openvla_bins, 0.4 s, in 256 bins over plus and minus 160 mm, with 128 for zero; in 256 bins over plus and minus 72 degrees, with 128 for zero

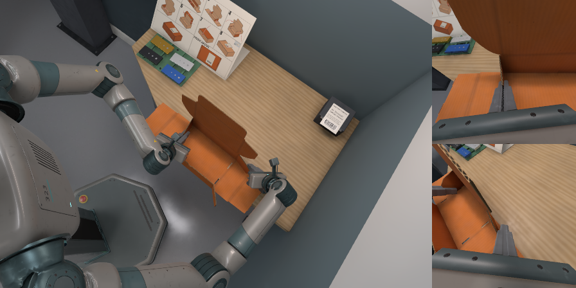R 135 92 1241, -30 -25 92, 95 4 32, 0. L -123 -40 1282, 29 -38 88, 87 49 -7, 2. Base. Camera 2099, 8 -29 -95

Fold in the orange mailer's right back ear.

79 134 122 126 163 109 0 127 128 128 128 128 128 0 128 128 128
